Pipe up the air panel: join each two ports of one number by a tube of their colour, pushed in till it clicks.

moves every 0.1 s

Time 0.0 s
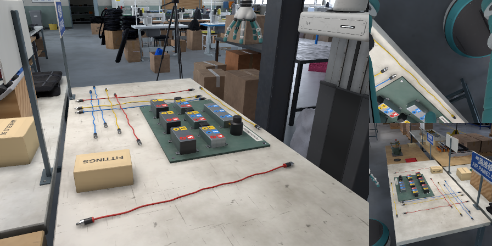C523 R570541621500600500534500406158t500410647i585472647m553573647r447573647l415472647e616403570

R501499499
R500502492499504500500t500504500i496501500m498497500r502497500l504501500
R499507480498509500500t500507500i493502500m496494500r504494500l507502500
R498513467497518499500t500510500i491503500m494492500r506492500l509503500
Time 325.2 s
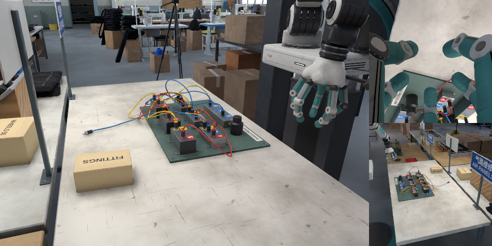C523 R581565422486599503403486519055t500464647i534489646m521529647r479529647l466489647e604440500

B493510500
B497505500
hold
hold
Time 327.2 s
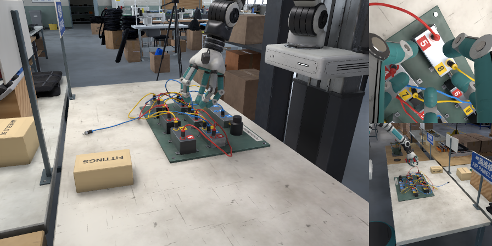C523 R504565454471593479462509592055t500464647i534489646m521529647r479529647l466489647e582438516

R444499527486525499500
R444499527485524499500
R444501528484524499500
R444503528485523498500
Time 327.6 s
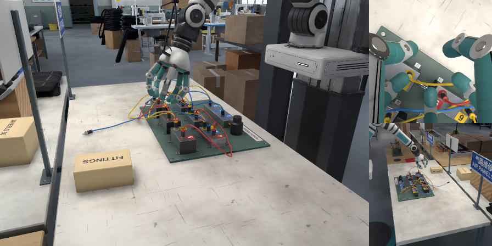C523 R478565465464589470499532595055t500464647i534489646m521529647r479529647l466489647e570443521

R445508527485522497500
R446513526485521497500
R447519525485520497500
R449522525485518497500
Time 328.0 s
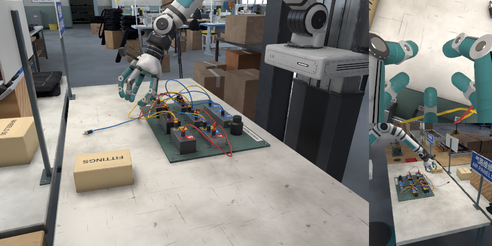C523 R453572475459583463530551581055t500464647i534489646m521529647r479529647l466489647e555453525

R449524525486517497500
R449525524487515497500
R450525523488513496500
R453523522490511497500
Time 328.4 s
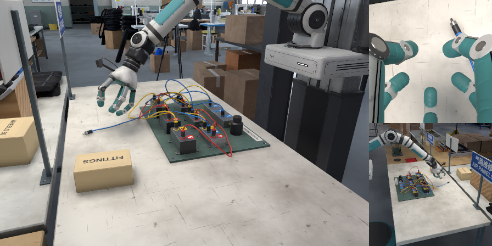C523 R430583485456579457550562561055t500464647i534489646m521529647r479529647l466489647e540472530

R463518517493508498500
R475512511495505499500
R488505505
hold
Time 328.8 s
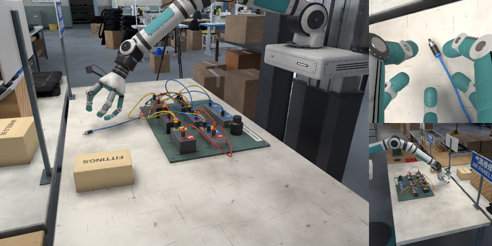C523 R420588489454577455555564554055t500464647i534489646m521529647r479529647l466489647e534485533

hold
hold
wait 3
R502499500
hold
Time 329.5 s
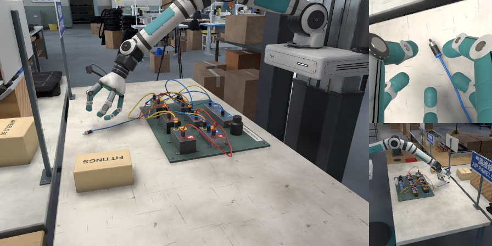C523 R420588489454577455555564554055t500464647i534489646m521529647r479529647l466489647e534485533

hold
hold
R494510496t500504500i497501500m498497500r502497500l503501500
R488521491500499500500t500508500i494502500m497495500r504494500l507502500
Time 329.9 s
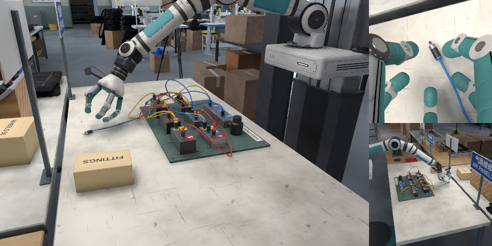C523 R419591487454577455555564554052t500466647i533489646m520528647r480527647l467489647e533488533

R489524491i491503500m497495500l510503500
R492518495t500506500i496502500m497495500r503496500l505502500
R497514498t500505500i496502500m496495500r503496500l505502500
R500512500t500504498i495502498m496495498r504495498l506502498
